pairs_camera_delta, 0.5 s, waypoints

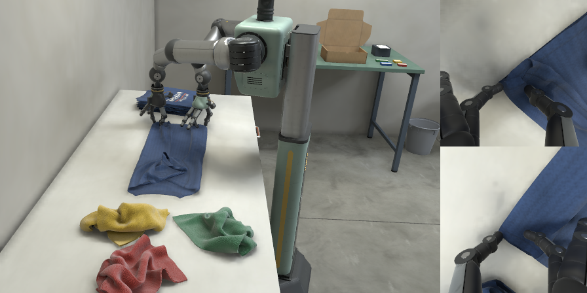R -90 -109 2192, -5 91 41, -72 25 -64, 35, tips 0 -28 145, 23 102 129, 0 25 146, -23 103 129. L -302 -121 2190, -5 91 40, 69 33 -64, 36, tips 0 28 145, 23 -102 129, 0 -26 147, -23 -103 129. Base. Camera 1625, 5 -91 -41

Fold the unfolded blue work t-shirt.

R: position x=-3 y=+4 z=-1 rotation rx=+0.3 ry=+0.3 rz=-0.4 grip=-14 thumb thumb_x=+0 thumb_y=+8 thumb_z=+0 index index_x=+0 index_y=+0 index_z=+0 middle middle_x=+0 middle_y=-6 middle_z=+1 ring ring_x=+0 ring_y=+0 ring_z=+0 | L: position x=+3 y=+4 z=-2 rotation rx=+0.3 ry=+0.8 rz=+0.1 grip=-14 thumb thumb_x=+0 thumb_y=-7 thumb_z=+0 index index_x=+0 index_y=+0 index_z=+0 middle middle_x=+0 middle_y=+8 middle_z=+0 ring ring_x=+0 ring_y=+0 ring_z=+0 | base forward=+0 left=+0 turn_left=+0.0
